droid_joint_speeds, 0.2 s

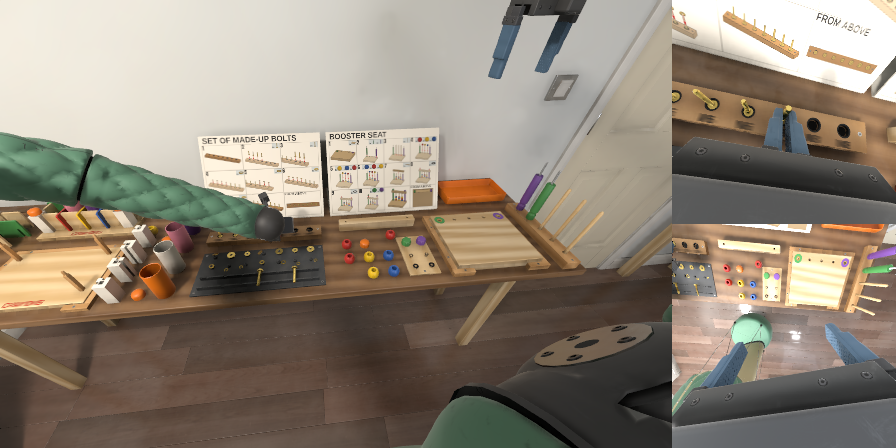R joints 21 119 0 116 124 -97 23, 490 -556 525, 0 0 -100, 0 -100 0, 110. L joints 102 12 -128 105 -145 52 -72, 797 -120 40, 67 -21 -71, -30 -95 0, 6. Torso joints 678. Base. Camera 139 -40 619, 69 -30 -66, -40 -92 0

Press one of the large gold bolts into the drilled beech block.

[0.00, 0.00, 0.00, 0.00, 0.00, 0.00, 0.00, 0.00, -0.01, 0.01, 0.01, -0.01, 0.01, 0.00, 0.02, 0.80, 0.001, 0.000, 0.000, 0.00]
